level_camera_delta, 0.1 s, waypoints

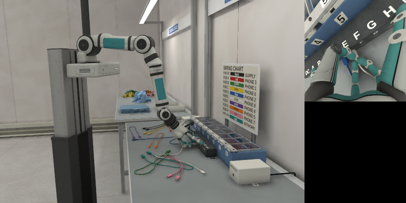R 227 492 1468, 67 74 8, -73 68 -8, 9, tips 0 -12 133, 113 -36 129, 8 10 133, -8 10 133, -113 -36 129. Base. Camera 1366, 0 16 99, 100 3 0

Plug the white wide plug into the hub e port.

R513498500500500498491t500499500i499500501m484493490r515493490l500500500
